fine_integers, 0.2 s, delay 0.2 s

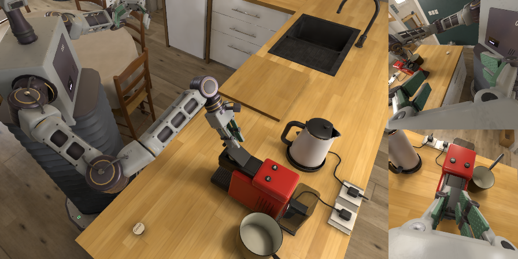R 712 -388 305, 43 -42 -80, -70 -71 -1, 21. L 383 100 511, -23 -82 -52, -96 27 -1, 112. Camera 480 -914 1041, 10 63 -77, 99 -16 0
71219,-38816,30481,25657,-10607,8606,2149,38306,9998,51129,13387,-17751,7571,11200

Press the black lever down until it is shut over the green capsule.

70061,-37655,26362,25785,-10710,8255,2150,38261,10000,51143,13388,-17759,7586,11200
